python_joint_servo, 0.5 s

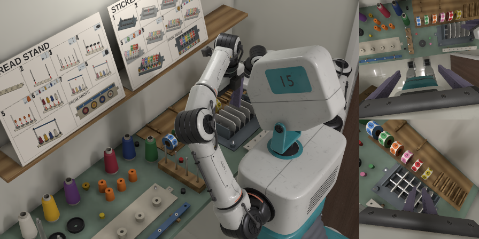R joints 94 73 -80 113 -96 86 9, 483 -352 110, 35 2 -94, 49 -86 16, 20. L joints 152 5 -103 80 -29 98 -108, 304 -26 345, 0 0 -100, 0 -100 0, 128. Torso joints 271. Base. Camera -378 977 1382, 49 -57 -66, -77 -64 -2
right.servo_j([1.638, 1.275, -1.390, 1.970, -1.670, 1.505, 0.152])
right.gripper.move(0.020)
left.servo_j([2.648, 0.096, -1.790, 1.394, -0.507, 1.703, -1.893])
left.gripper.move(0.128)
torso.move(0.271)
base.move(0.000, 0.000, 0.000)

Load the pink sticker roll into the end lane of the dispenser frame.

right.servo_j([1.653, 1.048, -1.398, 1.798, -1.648, 1.593, -0.163])
